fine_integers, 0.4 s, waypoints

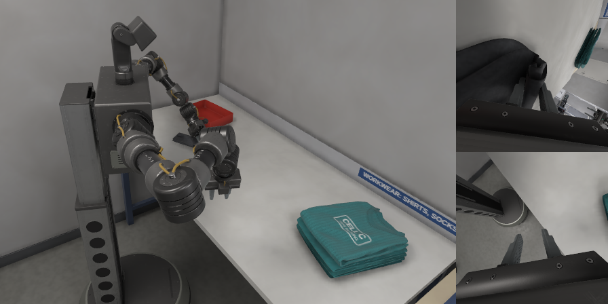R 329 -341 271, 1 34 -94, 100 -5 0, 39. L 409 368 34, 30 -74 -61, 23 -56 80, 28. Base. Camera 99 -1268 1046, 22 82 -53, 97 -23 6
32947,-34060,27122,-20805,-19868,-3639,3913,40855,36793,3370,21883,4253,2129,2752,0,0,0

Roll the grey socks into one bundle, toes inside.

32942,-34054,27127,-20805,-19868,-3640,3913,39267,40914,5244,23943,4667,1775,3553,0,2,1
